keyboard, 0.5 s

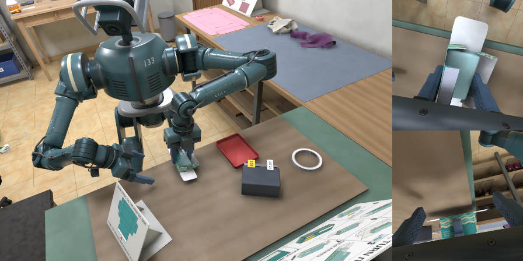R -232 648 558, 61 74 27, -41 0 91, 110. L -111 644 592, -16 98 -8, 90 18 39, 45. Base. Camera 693, -6 66 75, 100 9 0

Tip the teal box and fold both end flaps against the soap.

L> a3 r17 s1 k13 e1 j32 x9
